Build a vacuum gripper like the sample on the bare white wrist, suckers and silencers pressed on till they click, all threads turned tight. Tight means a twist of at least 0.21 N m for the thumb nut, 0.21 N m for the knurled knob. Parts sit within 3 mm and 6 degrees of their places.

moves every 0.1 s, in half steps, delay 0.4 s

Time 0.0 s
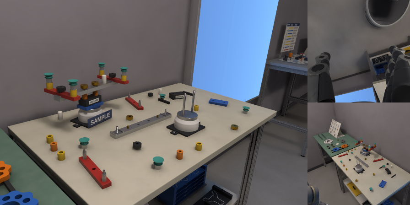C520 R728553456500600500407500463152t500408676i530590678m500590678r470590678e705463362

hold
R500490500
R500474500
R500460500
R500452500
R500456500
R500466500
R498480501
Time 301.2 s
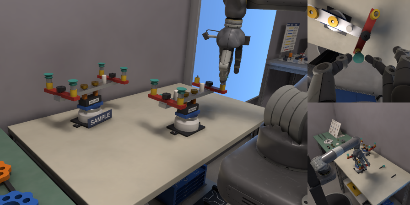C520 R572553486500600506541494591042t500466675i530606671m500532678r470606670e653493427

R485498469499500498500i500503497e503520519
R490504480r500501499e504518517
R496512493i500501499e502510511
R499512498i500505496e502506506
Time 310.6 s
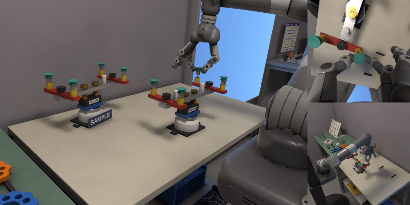C520 R551554508493600501409493541020t500478675i530594677m500521678r470595676e636497451

R500506500e505510504
hold
hold
Rt500512496m500480492
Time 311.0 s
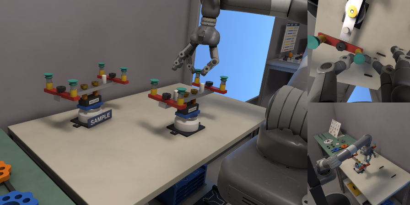C520 R551556508492600501409492541020t500478675i530594677m500521678r470595676e637499452

Rt500505498m500491497
Rt500499500m500501500
R500500500498500501500t500498500m500502500
Rt500497500m500503500
Rt500496500m500503500
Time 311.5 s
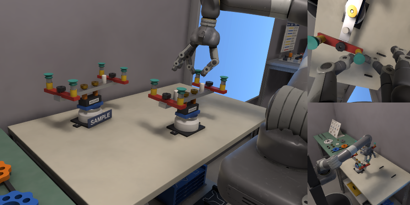C520 R551556508492600501409493541021t500477675i530594677m500522678r470595676e637499452

R500492500t500490500i500511494m500509500r500511494
R500480500t500489500i500519490m500510500r500517491
R502474499i500520488r500520488
R505474497i500516489r500516489
R516480492i500510492r500513490
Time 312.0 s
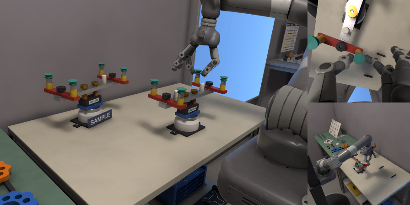C520 R551555508492600501409492541030t500473676i530596676m500526678r470597675e637499452

R526488488i500510492r500509492
R531496485502500499500r500506495
R529500486e526504481
R517504489i500502498
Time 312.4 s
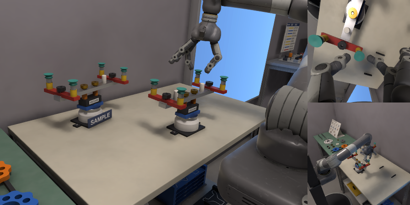C520 R553550507492600501409492541047t500464676i530617663m500534678r470618662e637496449

R506510498
R500512500
R500510500
R502512499
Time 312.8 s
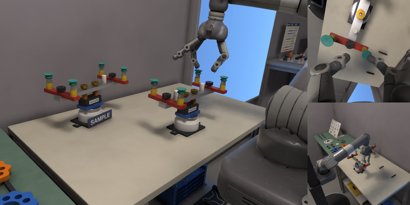C520 R558549504492600502409492541047t500464676i530624658m500534678r470624657e642497445

R500514500m500501501
R500518500
R500520500
hold
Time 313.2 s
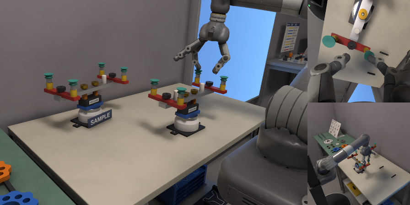C520 R558551504492600502409491541047t500464676i530624657m500534677r470624657e643497445

Rm500502503
Rm500503503
Rm500503504
R502514499t500494500m500509504
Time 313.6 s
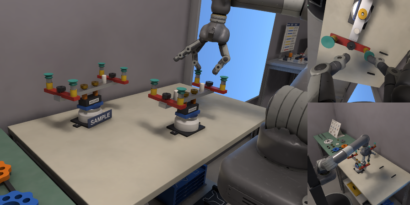C520 R558552504491600503409490541046t500464676i530624657m500533676r470624657e644498445

R502498496t500493500m500511504
R505480490m500512503
R508458471498500494500m500511501e493470478
R515440450497500492500m500501499e499462465
R518432436497500492500m500497498e500456452
